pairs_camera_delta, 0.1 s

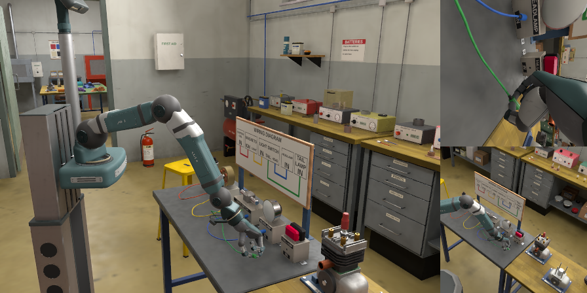R 115 384 1213, 11 92 -38, 87 10 48, 0, tips 18 35 105, 18 58 108, 7 44 67. Base. Camera 1521, 0 -96 -27

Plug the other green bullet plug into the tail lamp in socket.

position x=+16 y=-10 z=+9 rotation rx=-9.3 ry=-17.3 rz=+2.6 grip=-1 thumb thumb_x=+1 thumb_y=+8 thumb_z=-3 index index_x=+2 index_y=-9 index_z=-5 middle middle_x=+0 middle_y=+0 middle_z=-3 | base forward=+0 left=+0 turn_left=+0.0
